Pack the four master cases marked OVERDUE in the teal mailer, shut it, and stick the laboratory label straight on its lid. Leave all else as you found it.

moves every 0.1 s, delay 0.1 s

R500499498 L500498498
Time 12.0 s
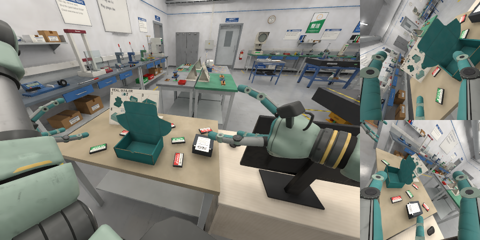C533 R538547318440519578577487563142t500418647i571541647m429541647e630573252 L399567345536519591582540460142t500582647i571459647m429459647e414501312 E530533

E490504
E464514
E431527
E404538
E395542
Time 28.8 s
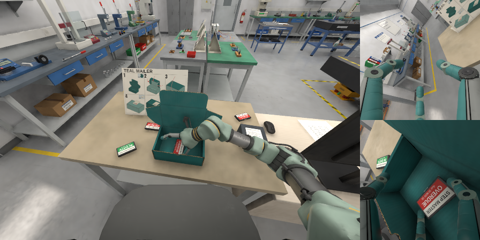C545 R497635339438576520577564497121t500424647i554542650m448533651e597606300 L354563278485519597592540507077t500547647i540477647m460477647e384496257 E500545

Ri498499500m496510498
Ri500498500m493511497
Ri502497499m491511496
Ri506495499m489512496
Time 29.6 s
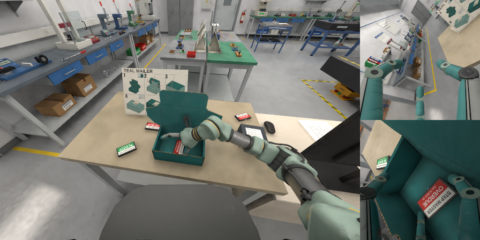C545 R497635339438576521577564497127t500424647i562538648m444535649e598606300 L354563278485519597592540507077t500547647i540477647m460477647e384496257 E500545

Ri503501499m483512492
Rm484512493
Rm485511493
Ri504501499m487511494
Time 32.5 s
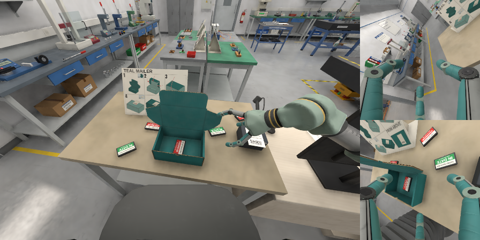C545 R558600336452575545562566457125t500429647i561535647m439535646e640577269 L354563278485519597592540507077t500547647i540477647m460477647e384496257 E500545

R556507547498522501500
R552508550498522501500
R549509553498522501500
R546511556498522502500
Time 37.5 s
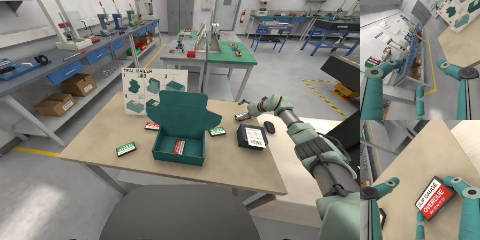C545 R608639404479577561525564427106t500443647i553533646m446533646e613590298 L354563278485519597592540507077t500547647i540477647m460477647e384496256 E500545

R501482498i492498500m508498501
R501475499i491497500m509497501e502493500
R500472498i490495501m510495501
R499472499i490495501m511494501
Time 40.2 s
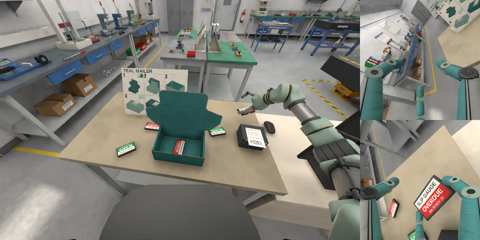C545 R603620396480577561525564428102t500443647i553529646m447529646e623585291 L354563277485519597592540507077t500547647i540477647m459477647e384496256 E500545

R465482434501487500500i474496498m526495498
R465484433501482499500
R466485433501479499500i473496498m527495498
R465485433502477499500i472496498
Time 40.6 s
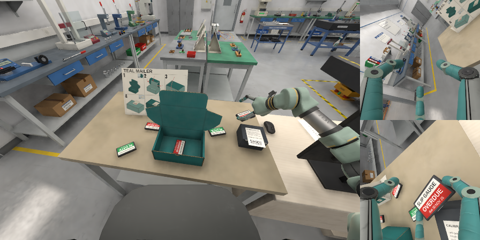C545 R593614378475576560533565431101t500443647i553529646m448529646e633584278 L354563278485519597592540507077t500547647i540477647m459477647e384496257 E500545

R465486433502477499500m528495498
R464486434502476499500i471496498
R463485435502476498500i471495497m529495497
R461485436502476498500i470495497m530495497
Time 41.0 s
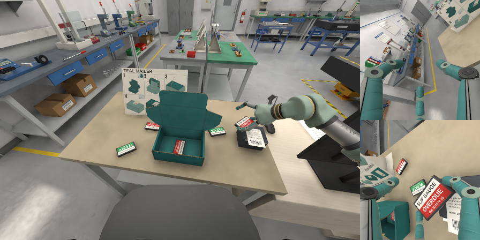C545 R582610358463575554548566442102t500443647i552529646m447529646e640580267 L354563278485519597592540507077t500547647i540477647m459477647e384496257 E500545

R458485438502477498500
R454484442502477498500i469495497m531495497
R450485446502477499500
R444485453502476499500m532495497
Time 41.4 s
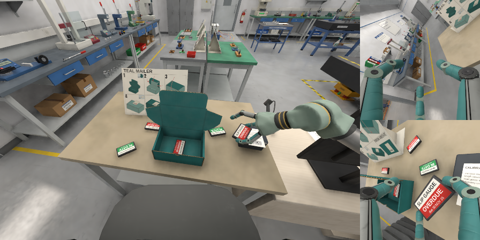C545 R569606339453575546562566457101t500443647i552529646m448529646e643575260 L354563278485519597592540507077t500547647i540477647m460477647e384496257 E500545

R439487462502476499500i468495496
R433489473502477498500i467495496m533495496
R430492485502477498500m534495496
R427496497502478498500i466494496
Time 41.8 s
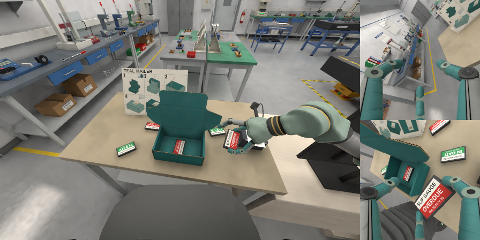C545 R551602326444575535572565475101t500443647i552529646m448529646e640578268 L354563278485519597592540507077t500547647i540477647m460477647e384496257 E500545

R427500507502479498500m535495496
R428504515502483499500m535494496
R430509520501489499500i465494495
R433515524m536494495
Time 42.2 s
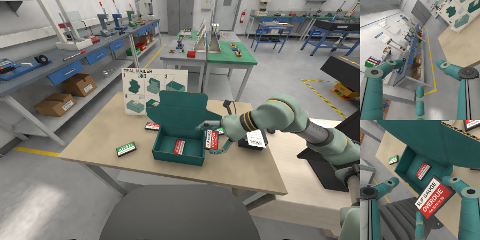C545 R529602326439576523577564493101t500443647i552529646m448529646e625585288 L354563278485519597592540507077t500547647i540477647m459477647e384496257 E500545

R436522527i464494495m537494495
R445531525
R456539519i463494495
R469545512m538494495
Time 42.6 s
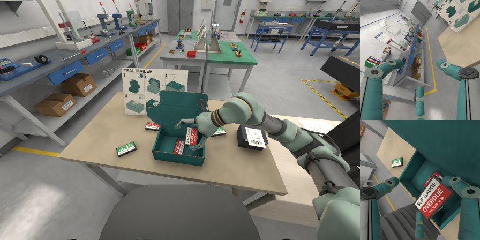C545 R509608334438576520577564497101t500443647i552529646m448529646e608590303 L354563278485519597592540507077t500547647i540477647m460477647e384496256 E500545

R479547506i462493494
R485544503m539494494
R488540501i461493494e487528490
R490533501m540493494
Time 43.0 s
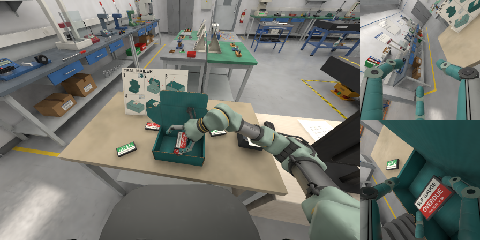C545 R501622338438576520577564497101t500443647i552529646m448529646e600598303 L354563278485519597592540507077t500547647i540477647m459477647e384496256 E500545

R493527500
R495518500i460493493m541493494
R498511499m541493493
Ri459493493m542493493
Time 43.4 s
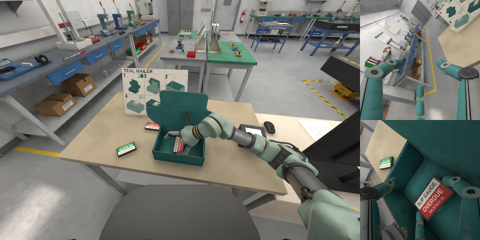C545 R498632338438576520577564497101t500443647i552529646m448529646e597605300 L354563278485519597592540507077t500547647i540477647m459477647e384496256 E500545

hold
Rm543492493
Ri458492493
R501498499i458492492m543492492
Ri457492492m544492492
hold
R502498499
Ri456492492m545492492
hold
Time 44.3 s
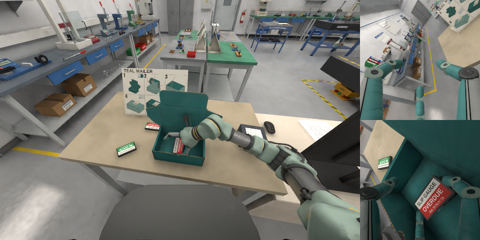C545 R497633338438576520577564497101t500443647i552529646m448529646e597606300 L354563278485519597592540507077t500547647i540477647m459477647e384496256 E500545

hold
Rm546492492
Ri455492491m546492491
hold
Rt500494500i459495494m542495494
Rt500485500i465500499m535501499
Rt500482500i471504503m530504503
Rt500486499i473504503m528504503
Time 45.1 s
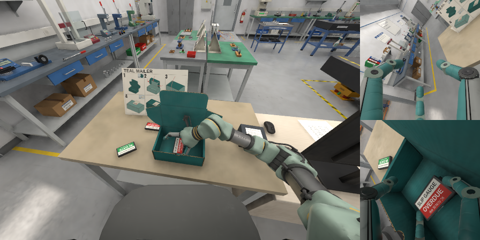C545 R498633338438576520577564497107t500437647i552531647m448531647e597605300 L354563278485519597592540507077t500547647i540477647m459477647e384496256 E500545

Ri475502503m525504503
Ri476502502m522505502
Rt500499500i480499502m519506501
R501502500501500500500t500501500i482497501m516506500
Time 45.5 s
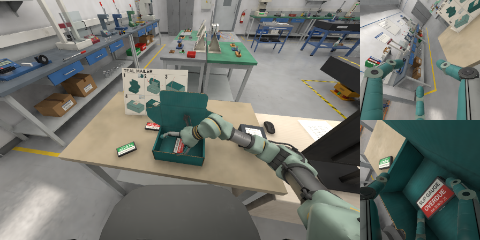C545 R498632338438576520577564497120t500424646i553540650m448533651e597605301 L354563278485519597592540507077t500547647i540477647m459477647e384496257 E500545

Rt500501500i484496500m513507499
Ri487496500m511507498
R501501499i489496500m508508498
Ri492496500m506508498
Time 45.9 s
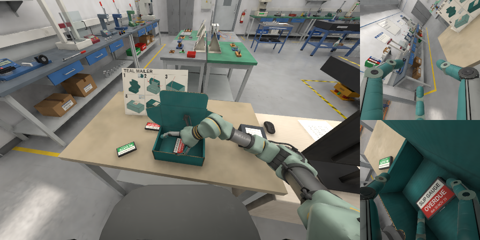C545 R498632339438576520577564497121t500424646i553541650m447535650e597605301 L354563278485519597592540507077t500547647i540477647m459477647e384496257 E500545

Ri494496500m504508498
Ri496497500m503508499
Ri499498500m502507499
Ri501499500m500506499
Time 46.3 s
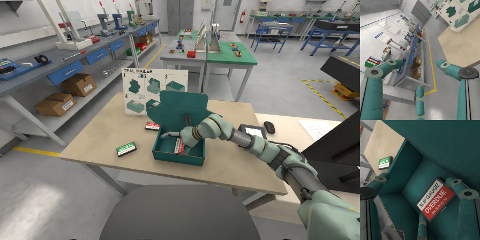C545 R498633338438576520577564497123t500425646i553538649m446541648e597605300 L354563278485519597592540507077t500547647i540477647m459477647e384496257 E500545

Ri503499499m498503499
Ri503502499m496501499
Ri507500499m494498500
R501499499i509500499m492495500
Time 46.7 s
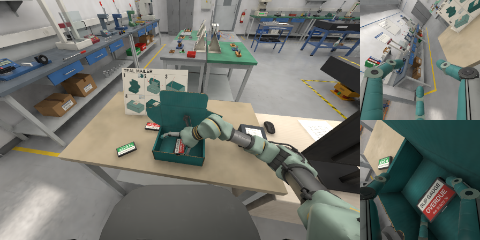C545 R498633338438576521577564497127t500425646i556538648m444546647e597605300 L354563278485519597592540507077t500547647i540477647m459477647e384496257 E500545

Ri508499499m493494500
Ri505500499m495494500
hold
hold
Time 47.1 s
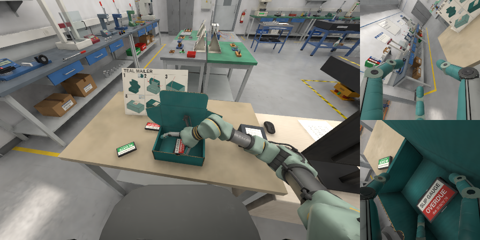C545 R498633338438576521577564497134t500424646i564537647m436540647e597605300 L354563278485519597592540507077t500547647i540477647m459477647e384496257 E500545

R501499499
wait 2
R503491499t500505500i497498499m503498499
R506481498
R511465498i497498500m503498500
R515452497t500503501i496498501m504498501
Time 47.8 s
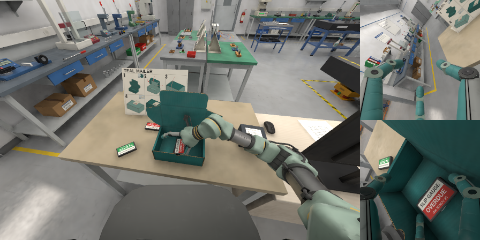C545 R498632338438576521577564497128t500428646i562536647m437536647e598605300 L354563278485519597592540507077t500547647i540477647m459477647e384496257 E500545

R518440496t500510502i487493503m513493503
R521433495500501500500t500500501i497498501m503498501
R522429493499503501500t500506501i490494501m510494501
R522427492499505501500t500495499i507504498m494504498
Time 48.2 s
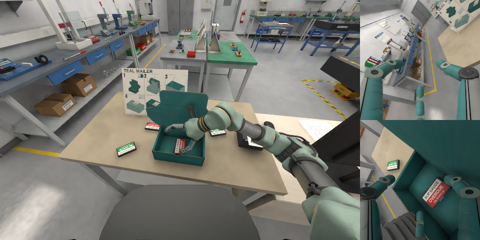C545 R503616338438576521577564497111t500435648i554532648m445532649e602595304 L354563278485519597592540507077t500547647i540477647m459477647e384496256 E500545

R522426490498508501500
R522426488498510501500
R522426486498511501500e507454510
R522426484498511501500
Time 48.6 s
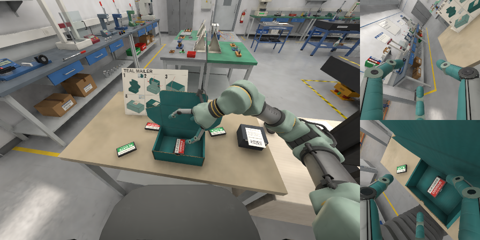C545 R509594336439576524576564490122t500430647i560535647m440535647e606582307 L354563278485519597592540507077t500547647i540477647m459477647e384496256 E500545

R522426483498511501500m499500500
R521426483498512501500
R521426486498512501500
R520427492498512501500
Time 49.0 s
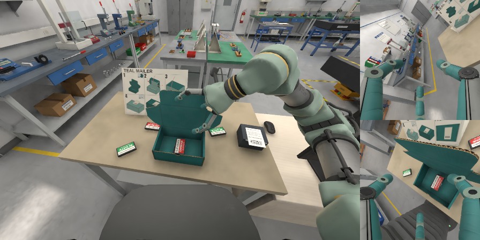C545 R516572331442575530574565480125t500430647i561535647m439535647e608566310 L354563278485519597592540507077t500547647i540477647m459477647e384496256 E500545

R518433508498512501500
R515442526498512502500
R511461546498512502500
R507480561498512502500e487488507
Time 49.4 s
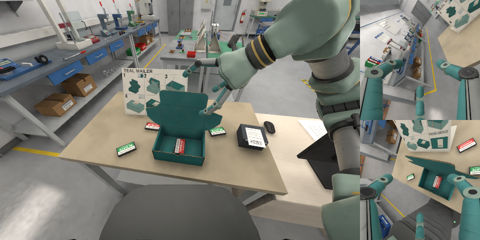C545 R521551332445576536570565470125t500430647i561535647m439535647e609550310 L354563278485519597592540507077t500547647i540477647m459477647e384496257 E500545

R505499569498512501500e486501509
R504512572498512501500e484510511
R505522570499512501500
R506529569499512501500
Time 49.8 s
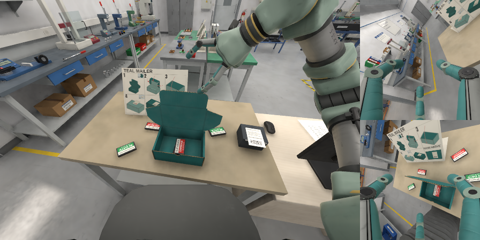C545 R523547352449576540564565459125t500430647i561535647m439535647e605547312 L354563278485519597592540507077t500547647i540477647m459477647e384496257 E500545

R506535566499512501500
R507539564499512501500
R507543561499513501500
R508547559499513501500
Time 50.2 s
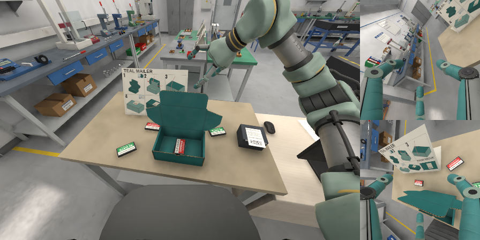C545 R524557373453576544558565450125t500430647i561535647m439535647e600553315 L354563278485519597592540507077t500547647i540477647m459477647e384496256 E500545

R509551556499512501500
R510554552499511501500
R511558547500508501500e480536506
R512562542
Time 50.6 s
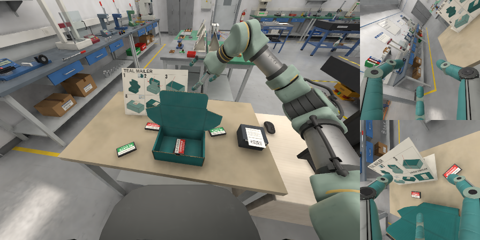C545 R527572390458577548551564442125t500430647i561535647m439535647e595560317 L354563277485519597592540507077t500547647i540477647m459477647e384496256 E500545

R512565537
R513567533
R514569527
R514571521
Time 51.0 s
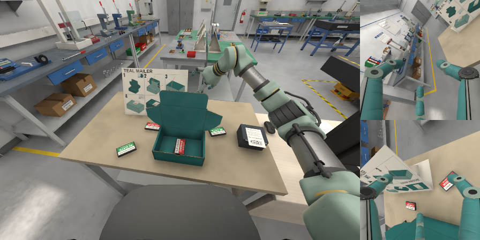C545 R530591403459577550548564440125t500430647i561535647m439535647e590571318 L354563277485519597592540507077t500547647i540477647m459477647e384496256 E500545

R513572515
R512572510
R510564506
R507553502
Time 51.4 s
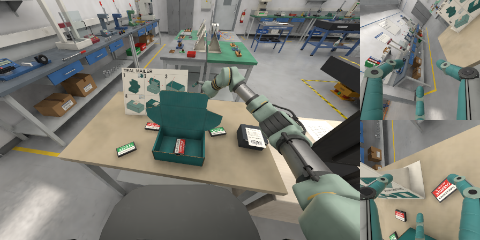C545 R533613409459576550548564440125t500430647i561535647m439535647e587581317 L354563277485519597592540507077t500547647i540477647m459477647e384496256 E500545

R504534500
hold
hold
hold
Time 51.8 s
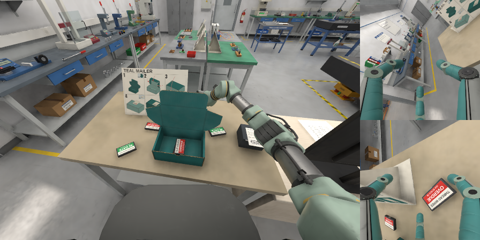C545 R535627410459576550548565440125t500430647i561535647m439535647e585588315 L354563277485519597592540507077t500547647i540477647m459477647e384496256 E500545

hold
hold
R499506498
R498514498
R497522497
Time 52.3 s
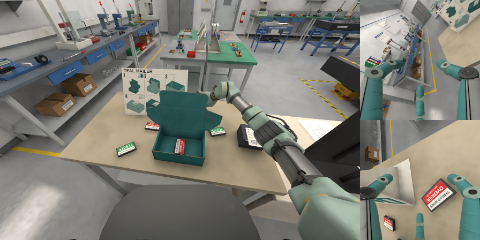C545 R535628410459576550548565441125t500430647i561535647m439535647e585588315 L354563277485519597592540507077t500547647i540477647m460477647e384496256 E500545

R497527498
R498526498
R499523498
R500515498
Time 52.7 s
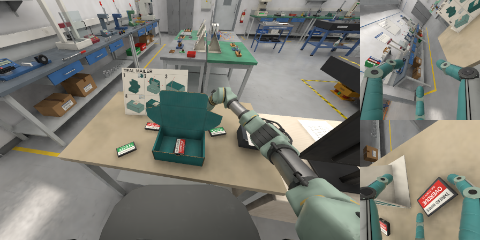C545 R534636410459576550548565440125t500430647i561535647m439535647e583592314 L354563277485519597592540507077t500547647i540477647m459477647e384496256 E500545

hold
hold
hold
hold
